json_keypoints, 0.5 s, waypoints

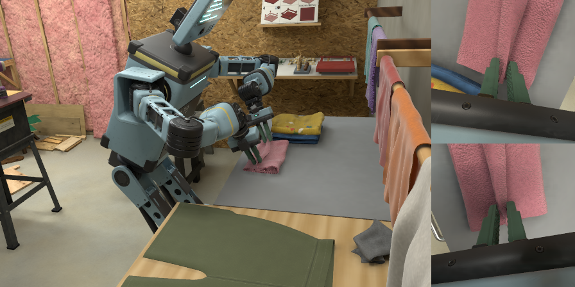R 418 -126 878, 36 24 -90, 92 5 38, 12. L 414 82 878, 39 -20 -90, -92 -4 -39, 13. Base. Camera 762 -1466 1512, -32 87 -38, 94 32 -7
{"right": {"points": [374.7, -154.6, 986.1, 403.4, -126.9, 871.8, 433.2, -125.3, 884.2]}, "left": {"points": [367.6, 106.1, 985.8, 398.7, 80.9, 871.5, 428.8, 82.1, 884.1]}, "base": [0.0, 0.0, 0.000]}

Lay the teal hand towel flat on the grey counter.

{"right": {"points": [381.4, -155.4, 990.9, 394.9, -127.6, 872.8, 437.1, -125.6, 886.4]}, "left": {"points": [374.8, 107.3, 991.2, 390.9, 80.5, 873.2, 433.4, 82.5, 887.0]}}
